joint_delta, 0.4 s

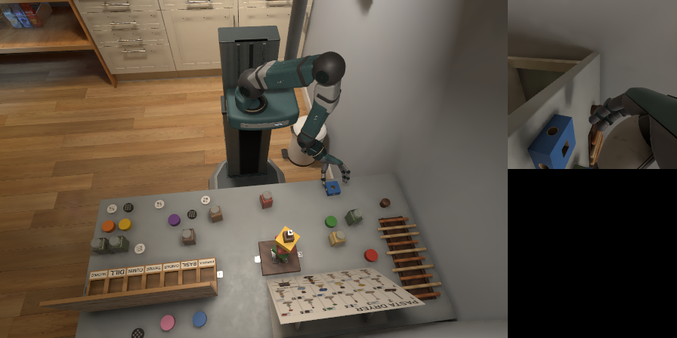R joints -50 47 139 -66 -59, 374 339 60, 74 8 -67, -5 100 5, 78, tips 15 0 124, 21 93 126, 4 93 126. Torso joints 696. Base. Camera 896 -115 1115, -50 9 -86, 11 99 3

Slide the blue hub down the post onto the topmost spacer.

R505539474485496494t500504500i500498500m500499500 B500500500
